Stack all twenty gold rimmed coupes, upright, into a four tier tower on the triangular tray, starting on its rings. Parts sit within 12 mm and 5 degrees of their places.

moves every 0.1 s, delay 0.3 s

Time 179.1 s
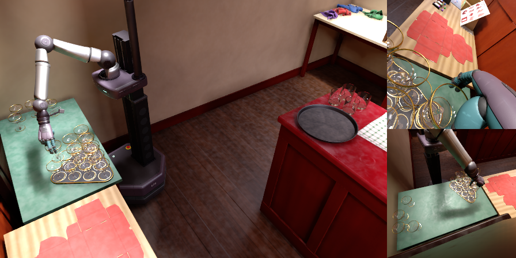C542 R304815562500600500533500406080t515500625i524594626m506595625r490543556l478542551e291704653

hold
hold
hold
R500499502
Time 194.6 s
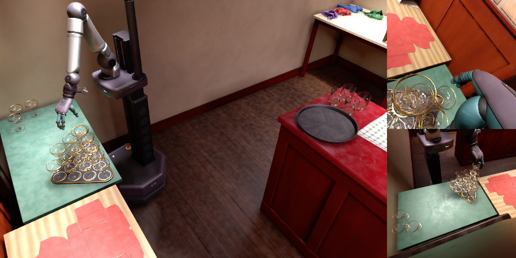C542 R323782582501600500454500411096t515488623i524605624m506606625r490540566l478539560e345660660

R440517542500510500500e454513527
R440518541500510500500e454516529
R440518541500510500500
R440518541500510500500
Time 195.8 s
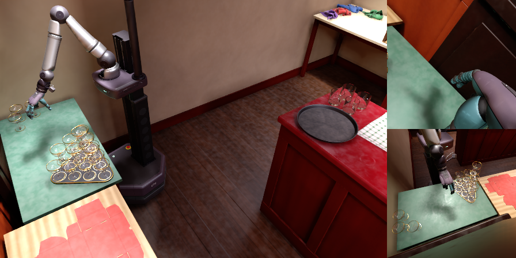C542 R264799621501600500427500432096t515488623i524605624m506606625r490540566l478539560e310674684

R444524539500510501500
R444526538500510501500
R444528538500510501500
R444529537500510500500
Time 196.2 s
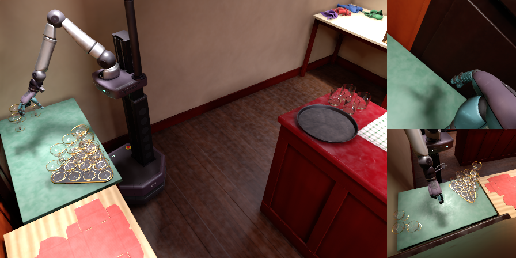C542 R244806634501600499420500440096t515488623i524605624m506606625r490540566l478539560e301683689

R445530536501509500500
R445531536501509501500
R446531536500510501500
R447532536500510501500
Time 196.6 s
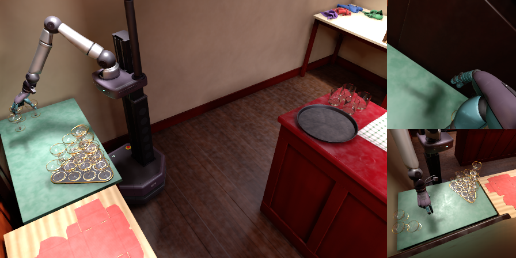C542 R225816646501600500414501450096t515488623i524605624m506606625r490540566l478539560e293694691

R448532535500510501500e478544488
R451533532500510501500
R454533529500510501500
R459533527500510501500
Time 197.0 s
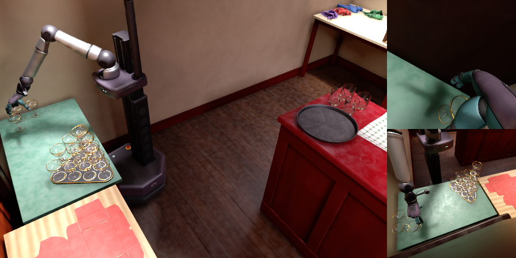C542 R207827658501600500409501460096t515488623i524605624m506606625r490540566l478539560e285707689

R466531523500509501500
R475526517501507501500
R484519511
hold
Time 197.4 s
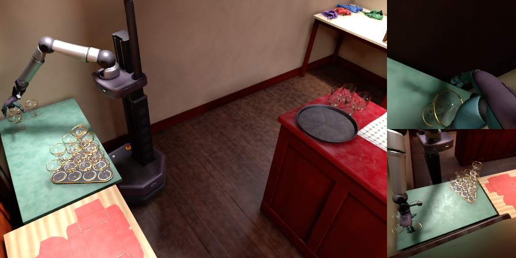C542 R193838667501600499405501470096t515488623i524605624m506606625r490540566l478539560e280723683

R498504502500501501500
hold
hold
hold
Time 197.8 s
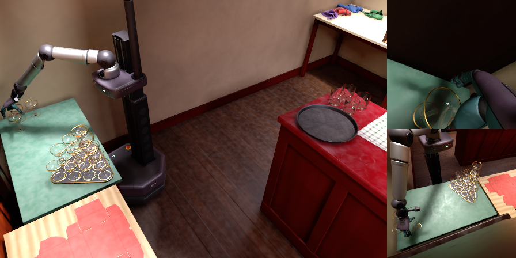C542 R188843670501600500404501473096t515488623i524605624m506606625r490540566l478539560e278731681

hold
hold
hold
R502498499
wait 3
R501511500t500503501i500496501m500496500
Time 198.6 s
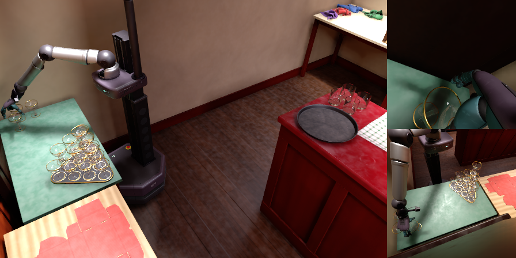C542 R188843670500600500404500474096t515488623i524605624m506606625r490540566l478539560e278730681

R501521500t500511501i500491501m500488500
R501522500t500512501m500488500
R501514500t500505500i500494500m500495500
Rt500499500i500495500m500501500
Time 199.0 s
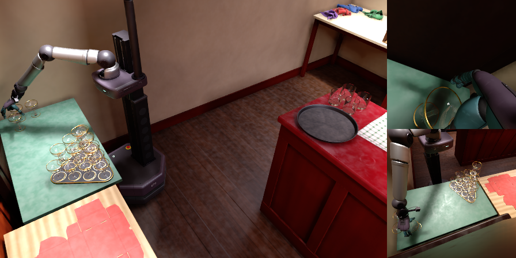C542 R188846669500600500404500474094t515492624i524601625m506601625r490540566l478539560e278733681

R502502500t500505501i500498500m500498500r500500499l501500499
Rt500511501i500498501m500495500r500500497l501500498
Rt500514501i500496501m500493500l501500497
Rr500500497
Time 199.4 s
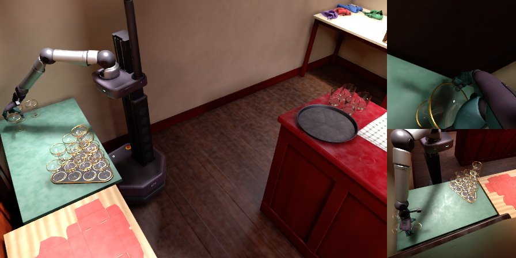C542 R188850669500600500403500474084t515496624i524594625m506597625r490540566l479539560e278736682

Ri499493501m500492500r500500497l501500497
Rr500500497
Rt501512501r500500497l500500498
R502496499r500500497l500500498
R503491498
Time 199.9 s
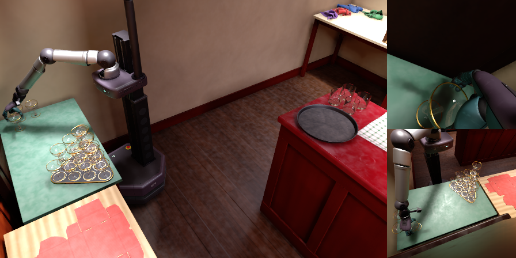C542 R188850669500600500403500474081t515499624i524595626m506596625r490540562l479539556e278736682

R508481495500498500500r500501498l500501498
R514469490500496500500
R523463483500494500500
R532461476500492500500i500494500r499501499l500501499
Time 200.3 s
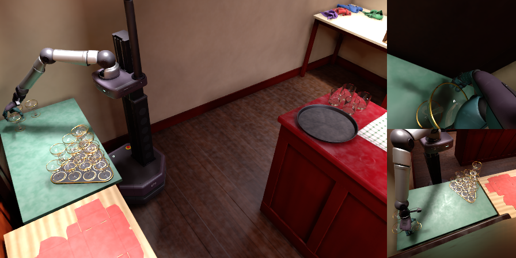C542 R189849669500600500404500474081t516499624i523594626m506595625r490540558l479539553e278734682

R540464469500492500500
R547467465500491500500
R551470461500491500500r500501499l500501499
R554473459500491500500
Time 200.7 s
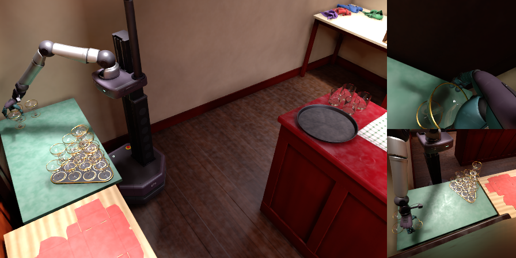C542 R196838663500600500406500467081t516499624i524594625m506595625r490541557l478541552e281719685

R555474458500491500500
R556474458500490499500
R555473458500490499500
R555473458500491499500
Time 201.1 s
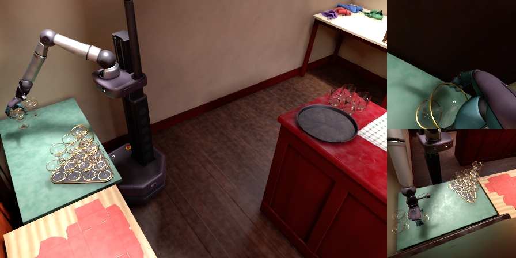C542 R212828651499600500409500458081t516499624i524594625m506595625r490542556l478542551e286705689

R555473458500491500500
R554473459500491500500e518472490
R554473459500491500500
R554473460500491499500
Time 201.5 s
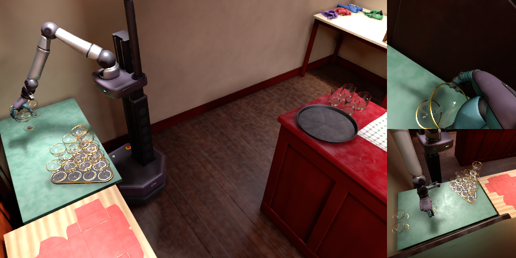C542 R230820637500600500414500449081t516499624i524594625m506595625r490542556l478542551e292694687

R554474459500491499500
R554473459500491500500
R554473459500491500500
R554473460500491500500
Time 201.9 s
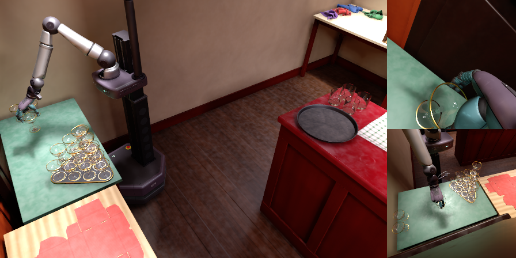C542 R247811623500600500420500440081t516499624i524594625m506595625r490542556l478542551e298685682

R554472459500491500500
R554472459500491500500e535475472
R554471459500491499500e540475471
R554471460500490499500e545476470
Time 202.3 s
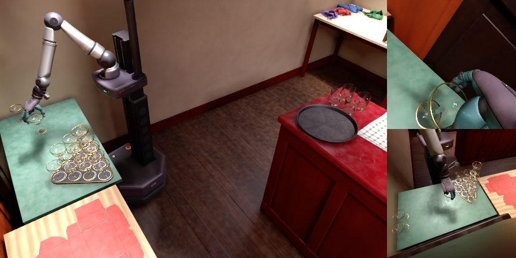C542 R265803610500600500426500432081t516499624i524594625m506595625r490542556l478542551e308676673

R554471459500490500500e551477467
R555473459499491500500e555479466
R555478458499491500500e554484466
R555484458499491499500e549490467
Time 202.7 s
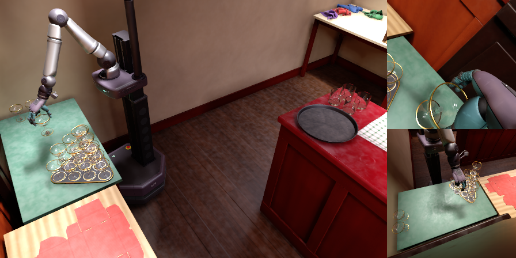C542 R283793596500600501434500425081t516499624i524594625m506595625r490542556l478542551e322668663

R554491459500491499500e540496470
R551497462500491500500e529500473
R544501467500492500500e518503478
R535504475500494500500e509505483
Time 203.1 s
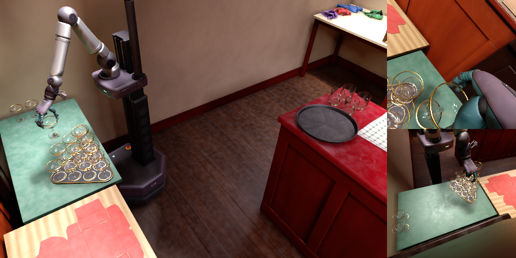C542 R300787582500600500442500419081t516499624i524594625m506595625r490542556l478542551e338664652

R523503484500496500500e504504488
R513502492t499512501m501493500r500501500e502503493
Re500501497
hold
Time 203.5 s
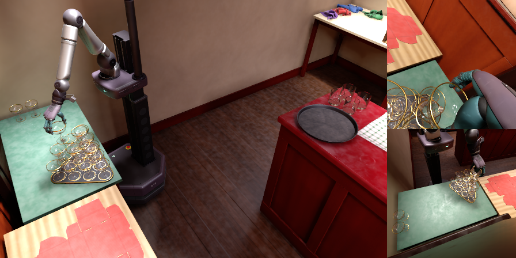C542 R314787571500600500449500414081t516499624i524594625m506595625r490542556l478542551e343665646

hold
hold
hold
hold
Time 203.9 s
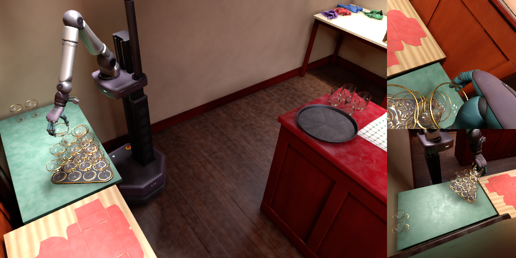C542 R317788570500600501450500413081t515499624i524594625m506595625r490543556l478542551e343665646

R499499503
Rt501513501i499495501
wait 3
R501505503
R503510503
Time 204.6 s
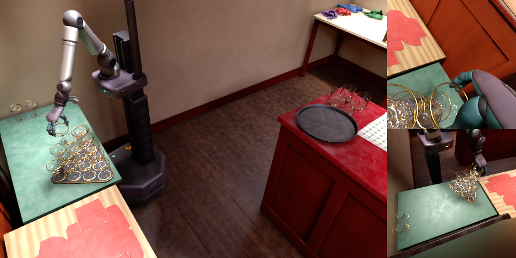C542 R316788570500600501450500413081t515499624i524594626m506595625r490543556l478542551e343665646

R503514503
R503513502499500500500
R503511502
R502508501
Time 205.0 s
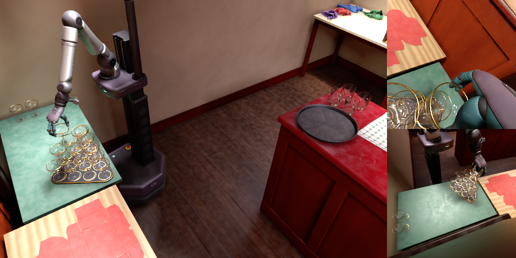C542 R317790570500600501450500413081t515499624i524594626m506595625r490543556l478542551e339666645

hold
hold
hold
R500501502t502512501m500493500
